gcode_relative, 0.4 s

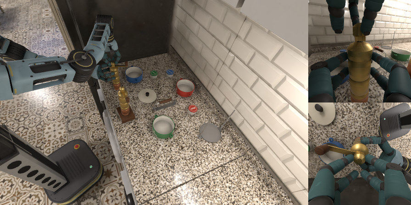R 564 -39 208, 0 0 -100, -93 37 0, 20, tips 19 -18 131, 19 18 131, -19 9 129, -19 -10 128. L 554 -51 133, 72 -69 1, -69 -72 0, 40, tips 18 28 130, 19 -28 130, -19 -28 131, -19 28 131. Base. Camera 192 -730 813, 45 41 -79, 72 -69 5

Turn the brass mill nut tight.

T1 G91 G1 X9.5 Y-12.8 Z-0.2 A0.2 B-0.2 C-50.4 S5.0
T1 M100 (thumb) 0.2 1.6 -1.7
T1 M100 (index) 0.0 -2.1 -1.0
T1 M100 (middle) 0.0 -1.8 -0.9
T1 M100 (ring) 0.0 1.8 -0.9
T2 G91 G1 X0.0 Y0.0 Z0.0 A0.0 B0.0 C0.0 S25.3
